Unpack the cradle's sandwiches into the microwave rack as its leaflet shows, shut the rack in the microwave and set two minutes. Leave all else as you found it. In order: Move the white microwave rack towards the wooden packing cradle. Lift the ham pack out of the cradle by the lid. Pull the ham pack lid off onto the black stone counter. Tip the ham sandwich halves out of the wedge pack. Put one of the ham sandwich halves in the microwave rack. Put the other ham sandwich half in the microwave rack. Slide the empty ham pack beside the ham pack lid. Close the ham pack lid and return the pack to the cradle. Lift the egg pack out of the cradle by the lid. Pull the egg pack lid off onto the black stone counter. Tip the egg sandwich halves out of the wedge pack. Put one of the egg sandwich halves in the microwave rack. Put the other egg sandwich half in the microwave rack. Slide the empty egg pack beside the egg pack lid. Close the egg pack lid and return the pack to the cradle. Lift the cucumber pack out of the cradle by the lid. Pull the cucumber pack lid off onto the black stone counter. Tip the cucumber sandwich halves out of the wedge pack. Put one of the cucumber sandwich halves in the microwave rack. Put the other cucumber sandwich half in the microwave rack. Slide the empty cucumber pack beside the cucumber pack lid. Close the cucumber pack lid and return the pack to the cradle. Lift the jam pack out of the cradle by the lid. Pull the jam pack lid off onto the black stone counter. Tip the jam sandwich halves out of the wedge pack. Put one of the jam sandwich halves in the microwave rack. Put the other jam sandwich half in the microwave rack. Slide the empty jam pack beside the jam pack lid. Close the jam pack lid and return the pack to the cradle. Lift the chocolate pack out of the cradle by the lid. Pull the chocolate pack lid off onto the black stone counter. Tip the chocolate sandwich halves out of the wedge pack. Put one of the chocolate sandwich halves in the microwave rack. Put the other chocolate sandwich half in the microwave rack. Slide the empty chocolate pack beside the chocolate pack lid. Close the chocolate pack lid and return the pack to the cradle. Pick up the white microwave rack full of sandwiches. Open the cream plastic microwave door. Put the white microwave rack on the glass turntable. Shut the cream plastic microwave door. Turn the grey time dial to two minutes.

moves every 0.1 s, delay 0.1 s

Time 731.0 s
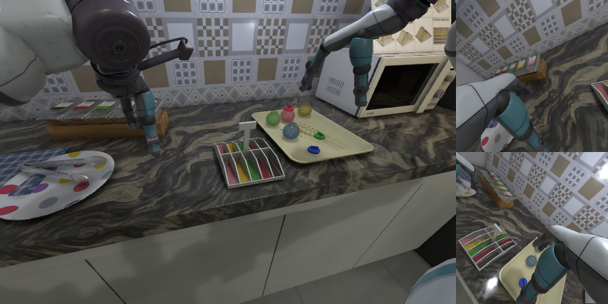C535 R564533364500600500444500583119t521486652i530630654m506630655e658552305 L453555347500600500556500417119t522514652i530370654m506370654e376513255 E466535

hold
R500498500 L500498500e500502501
R500494500e499497502 L500494500e500509504
R500489500e498494503 L500489499e501512505
R500483499e498489503 L501483500e502509505
R500478499e499482501 L501478500e504501504
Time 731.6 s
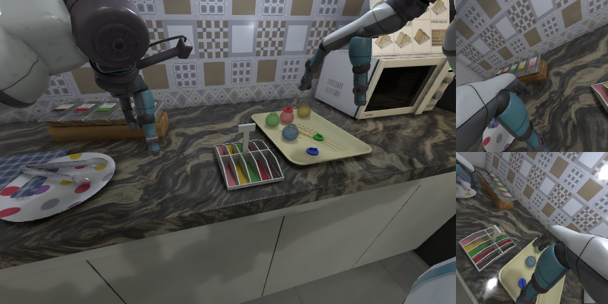C535 R564532365499600500444500583119t521486652i530630654m506630655e657554306 L452554347500600500556500417119t522514652i530370654m506370654e376519257 E466535

R501475499e499478502 L500475499e504497504
R501472500e498477503 L500472499e505496503
R500473500e499477503 L500473500e505494503
R499474500501500500500e500476501 L500474501e505490502
R500478500e500479500 L500478500500500501500e504489501
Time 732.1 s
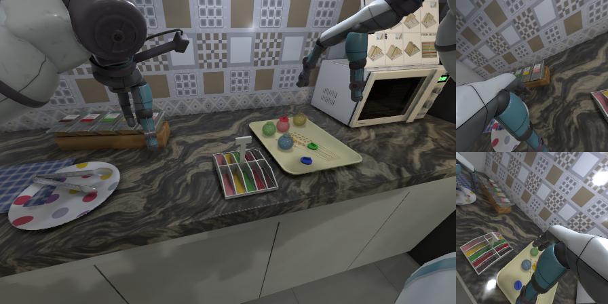C535 R563531367499600500444499583119t521486652i530630654m506630655e654554310 L451552350500600500556500417119t522514652i530370654m506370654e376529261 E466535

R500477500e500478500 L500477500e504488501
R500476500e500477500 L500476500e504487501
R500476500e500476500 L500475500e504486500
R500476500e500477500 L500477500501500500500e504486500
R500475500e500477500 L500476500e504486500
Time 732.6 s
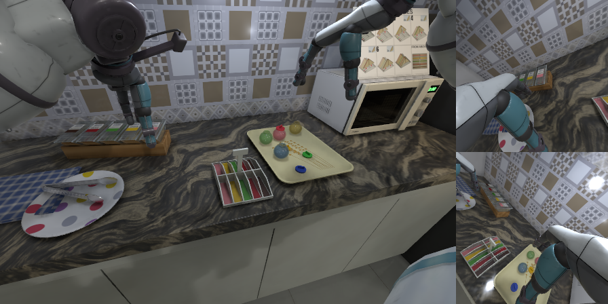C535 R561531370499600501444499583119t521486652i530630654m506630655e653555313 L449552352499600500556500417119t522514652i530370654m506370654e377535264 E466535

R500476499e501477499 L500476500e504486500
R500478499e501479499 L500478500e505486500
R500477500e501478499 L500477500e505485500
R500477500e501478499 L501477500e505485500
R500480500e501480498 L500480500e505487499
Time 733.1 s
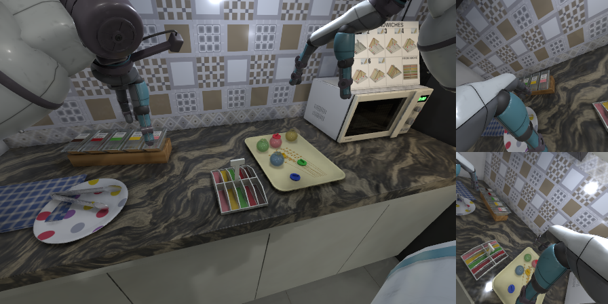C535 R559531372499600501444499583119t521486652i530630654m506630655e651555315 L447552355500600501556501417119t522514652i530370654m506370654e377540266 E466535

R500479500e501479497 L500480500e506487499
R500477501e502476497 L500477500e507485498
R500477500e502475497 L500477500e508487498
R500480500e502477496 L500482500e508490497
R500485501e502481495 L499487500e508492495
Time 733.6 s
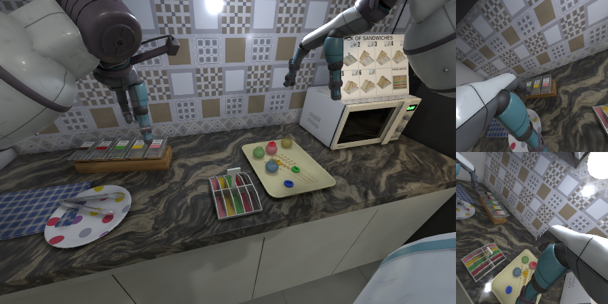C535 R556533377500600501444499583119t521486652i530630654m506630655e648556319 L444555360499600501556501417119t522514652i530370654m506370654e377547270 E466535

R499492501e501488496 L500493501499500500500e508500497
R499499501499500500500e500496499 L500500501e507509501
R499502501 L500504501e504512503
L499501501500500500500e501505502
R500497500
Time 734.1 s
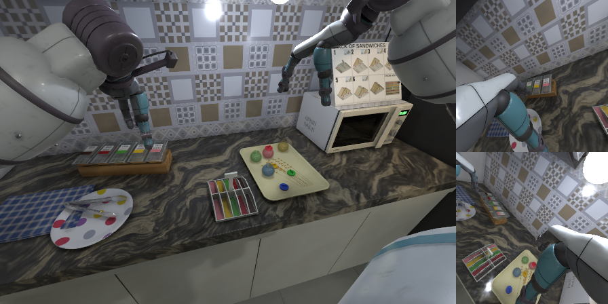C535 R554538380500600500444500583119t521486652i530630654m506630655e647558321 L442560363500600500556500417119t522514652i530370654m506370654e379555272 E466535

hold
hold
B503503499
B510508496
B519514491
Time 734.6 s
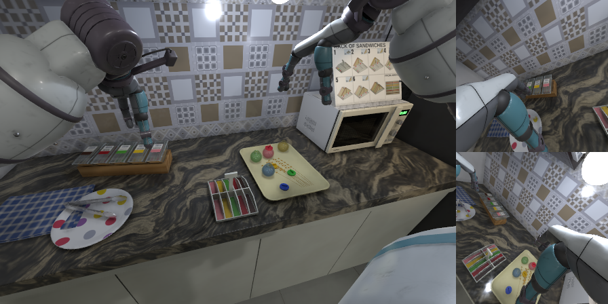C535 R554537380499600500444500583119t521486652i530630654m506630655e646557321 L442560363500600500556500417119t522514652i530370654m506370654e378555272 E466535

B527521487
B534527485
B540531483
B544534481
B546535479
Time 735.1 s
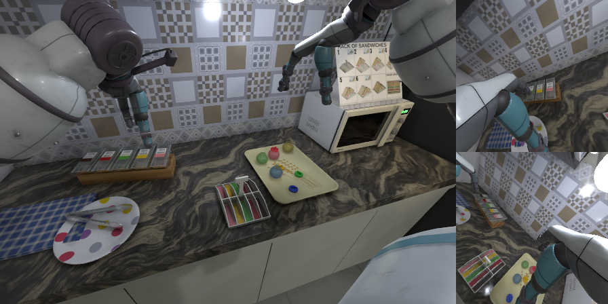C535 R554537380499600500444500583119t521486652i530630654m506630655e649558321 L442560363500600500556500417119t522514652i530370654m506370654e381555271 E466535

B546536479
B544534480
B541532482
B537528484
B530523486
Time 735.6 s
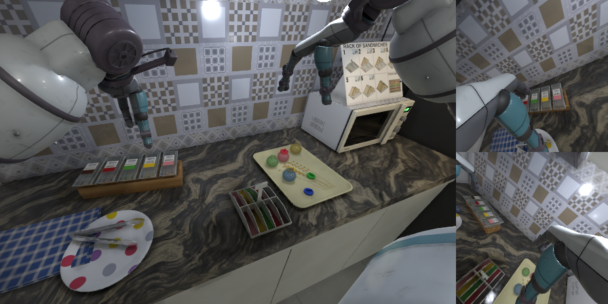C535 R554537380500600500444500583119t521486652i530630654m506630655e649557321 L442560363500600500556500417119t522514652i530370654m506370654e381555271 E466535

B522517489
B514511494
hold
hold
hold
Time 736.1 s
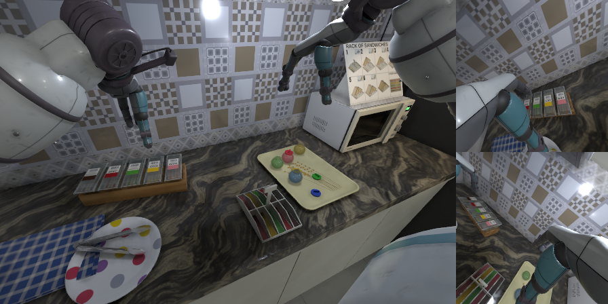C535 R554537380500600500444500583119t521486652i530630654m506630655e647557320 L442560363500600500556500417119t522514652i530370654m506370654e379554272 E466535

hold
hold
hold
hold
hold
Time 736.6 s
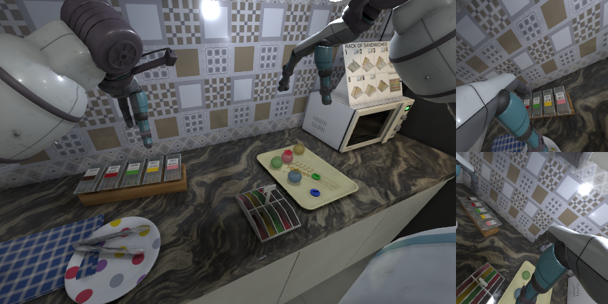C535 R554537380500600500444500583119t521486652i530630654m506630655e647557321 L442560363500600500556500417119t522514652i530370654m506370654e379555272 E466535

hold
hold
L499502500500501499500
L498506500499502498500
L496512499498503496500e493509492
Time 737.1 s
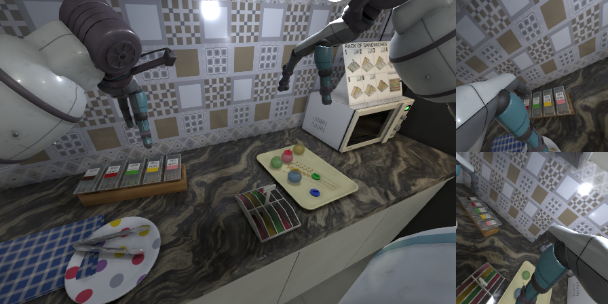C535 R554537380499600500444500583119t521486652i530630654m506630655e647557321 L442560363501600500555499416119t522514652i530370654m506370654e378555272 E466535

L495517498498505493500e490512487
L494522496498507491500e486518481
L493525494498509488500e484522476
L492530492498510486500e482527471
L491531490499510483500e480529465
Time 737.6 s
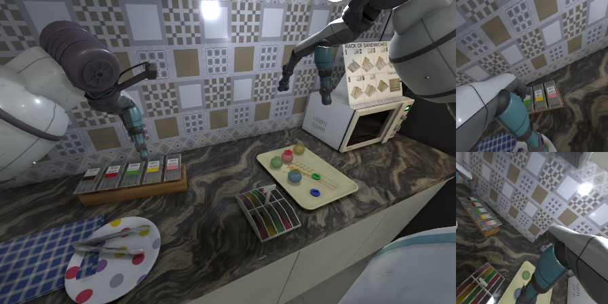C535 R554537380499600500444500583119t521486652i530630654m506630655e647558321 L440571361515599495544488411119t522514652i530370654m506370654e373562265 E466535

L491532487500510481500e479531460
L490531484502510480500e479532455
L489529482503509478500e481532451
L488526481504507477500e482530447
L487522479506505476500e484528443
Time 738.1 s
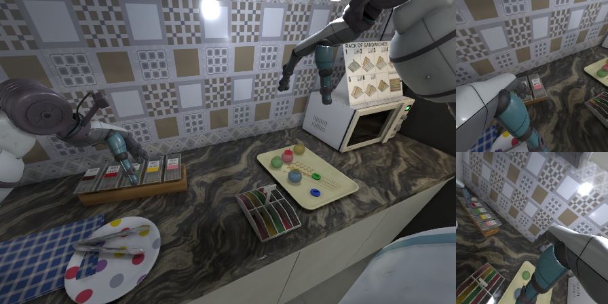C535 R554537380499600500444500583119t521486652i530630654m506630655e647558321 L437586353545589491522479405119t522514652i530370654m506370654e363577245 E466535

L484518478507503476500e486527440
L481514478508501477500e488523439
L478511479509498478500e490519439
L475508479510495479500e492515439
L472505480510494480500e494512441
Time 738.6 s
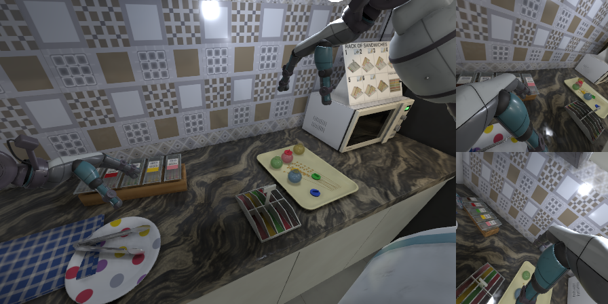C535 R554537380499600500444500583119t521486652i530630654m506630655e647558321 L429593343575566500513486402119t522514652i530370654m506370654e356589216 E466535

L470503481509492482500e496507445
L468503483509491485500e498504449
L468501485508490487500e499500453
L469501486507490489500e500499458
L471501487506490491500e501497464
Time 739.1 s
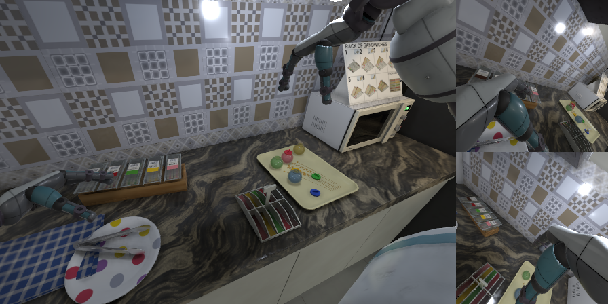C535 R554537380499600500444500583119t521486652i530630654m506630655e646558321 L415593335588544519524496403119t521514652i530370654m506370654e354592188 E466535

L499500499500500500500
hold
hold
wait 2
Le502505501
Le508517502
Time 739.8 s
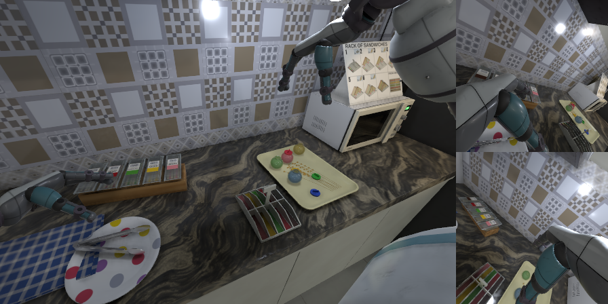C535 R554537380500600500444500583119t521486652i530630654m506630655e647557321 L416593335588544519524496403119t521514652i530370654m506370654e354592188 E466535

L500500500e513527504
Le516532506
Le517533507
Le519533509
Le521533510
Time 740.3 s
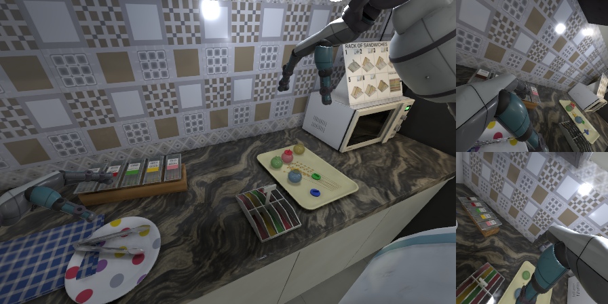C535 R554537380500600500444500583119t521486652i530630654m506630655e647557321 L416593335588544520524496403119t521514652i530370654m506370654e360604190 E466535

Le523533512
Le525533513
Le526532515
R500500500 Le528531517
Le526527516
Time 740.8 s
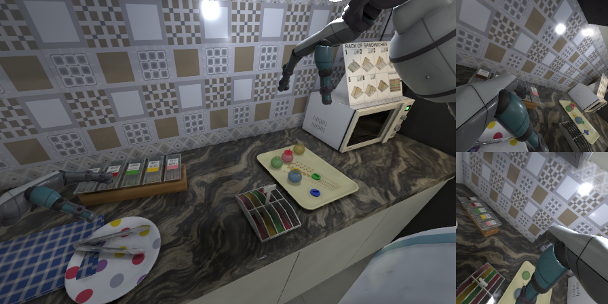C535 R554537380499600500444500583119t521486652i530630654m506630655e647557321 L416593335588544520524496403119t521514652i530370654m506370654e372621196 E466535

hold
hold
L499500500
hold
L500500500
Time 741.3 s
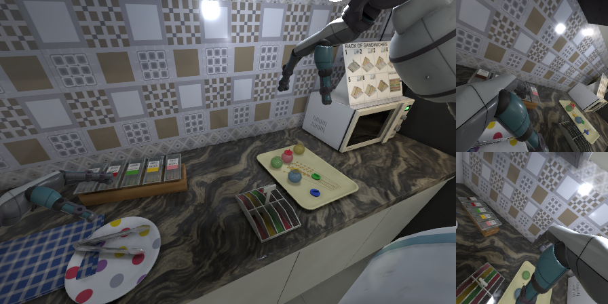C535 R554537380500600500444500583119t521486652i530630654m506630655e647557321 L416593335588544520524496403119t521514652i530370654m506370654e379628201 E466535

R499500499500500501500t500502501i500498501m500498500 L499500499501499499500t500498501i500502501m500502500
R496500495498502504500t500505501i500495501m500494500 L493500496501498498500t500495501i500505501m500506500
R492503490496504507500t500508501i500492501m500491500 L485500492502495496500t500492501i500508501m500509500
R487511484494506510500t500510501i500490500m500490500 L475499488504492494500t500490501i500510500m500510500
R484522480493507512500t500511500i500490500m500489500 L471501485505491492500t500490500i500510500m500511500
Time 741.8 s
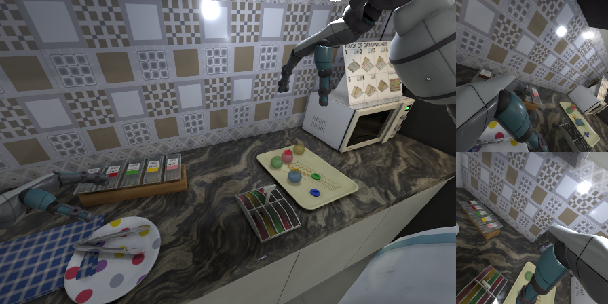C535 R552538378494600497446499584112t522491653i530624655m506625654e646560320 L412593334588542523527497404112t522509653i530376655m506375654e379629197 E466535

R485535481494507512500t500511500i500490500m500489500 L475500487505492494500t500489500i500510500m500511500
R489546486495506509500t500511500i500490500m500489500 L484500492503494496500t500497500i500502500m500502500
R493553491496504506500t500510500i500489500m500489500 L492500496502497497500t500483501i500512501m500506500
R495554493497502505500t500511500i500489500m500489500 L495500499t500498500i500501500m500502500
R495553493497502504500t500510500i500489500m500489500 L498501500500499499500t500496500i500502500m500502500
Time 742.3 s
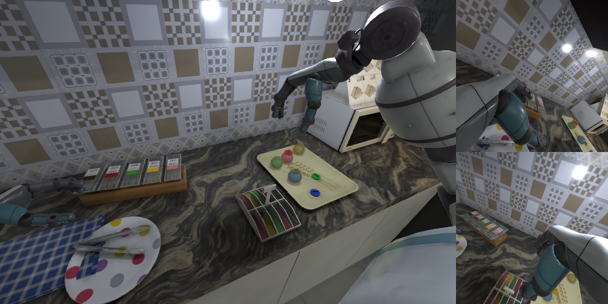C535 R545556370476597490456498590079t522508653i530607655m506608654e642586316 L402592329588531536538500408087t522495654i530388655m506387654e383632187 E466535

R494553493497502504500t500510500i500489500m500489500 Lt500485499i500509500m500507500
R494553493498502504500t500509500i500490500m500490500 L500500499500500500500t500502499i500500499m500501500
R495553493498502504500t500508500i500495500m500495500 Lt500496500i500503500m500503500
R496553493498503503500t500502500i500497500m500496500 Lt500511500i500494500m500498500
R495550493498503503500t500503500 Lt500506500i500497500
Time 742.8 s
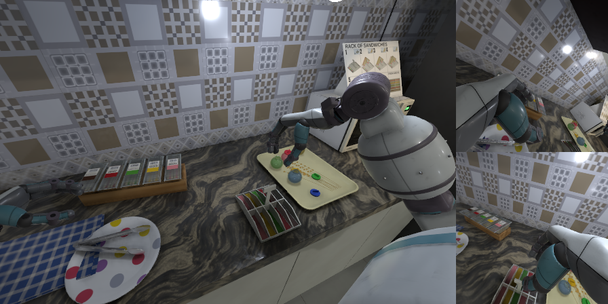C535 R542584366468594487459499591049t522523653i530592655m506592654e636613300 L401592329588531537539500408074t522487653i530394655m506392654e383633187 E466535

R496540495498502503500i500496500
R498527497499501502500t501511498i500491498m500496499 Lm500499500
R499515498t500501500i500499500m500499500
R499508499i500503500m500501500
R499503500500500500500
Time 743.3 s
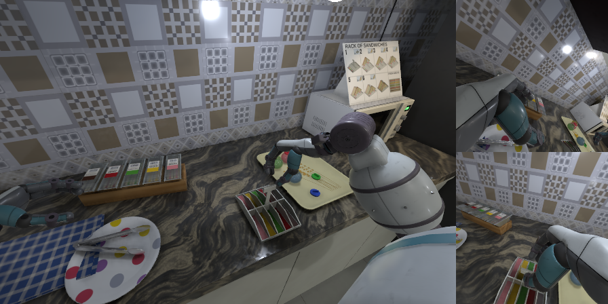C535 R540602364464592485462500593036t522530652i530585654m506588654e632625285 L401592329588531537538500408081t521493653i530391655m506391654e383633187 E466535

hold
hold
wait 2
R499507500
R497515501
R496521500
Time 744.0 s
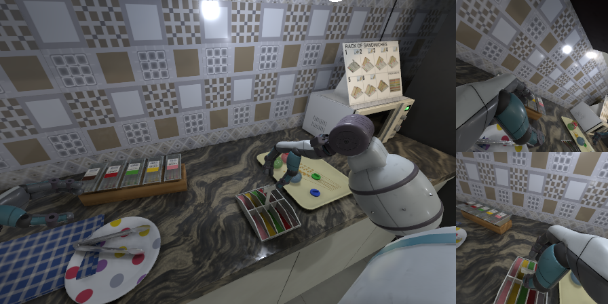C535 R539603364464592485462500593044t522526653i530590654m506590654e632626285 L401592329588531537538500408081t521493653i530391655m506391654e383633187 E466535

R496520500
R497517499
R498513499
R499509499
R499506500
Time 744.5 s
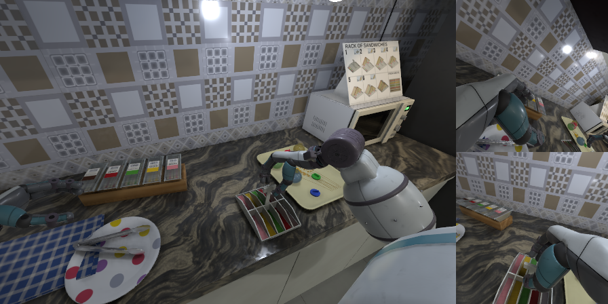C535 R538612364464592485462500593044t522526653i530590654m506590654e631630279 L401592329588531537538500408081t521493653i530391655m506391654e383633187 E466535

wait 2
R500500500
hold
Rt500502500i500499500m500498500
Rt500506500i500495500m500495500
hold
